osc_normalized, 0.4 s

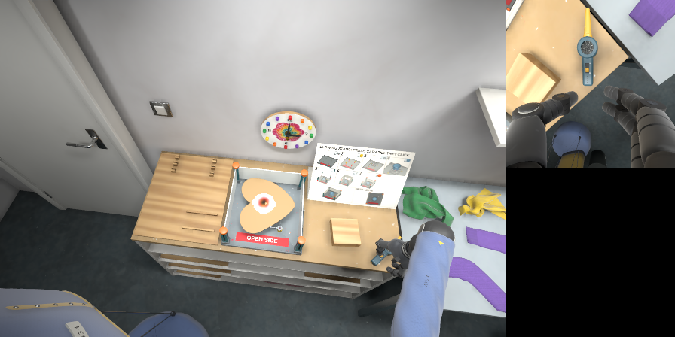R 875 -673 126, 6 8 -100, -39 -92 -9, 44, tips 0 -34 176, 15 33 178, -15 33 178. Base. Camera 335 -393 1312, 44 28 -85, 53 -85 0

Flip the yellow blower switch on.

[0.173, -0.179, -0.067, -0.085, 0.080, 0.078, 0.42, 0.000, 0.000, 0.000, 0.000, 0.000, 0.000, 0.000, 0.000, 0.000, 0.000, 0.000, 0.000]
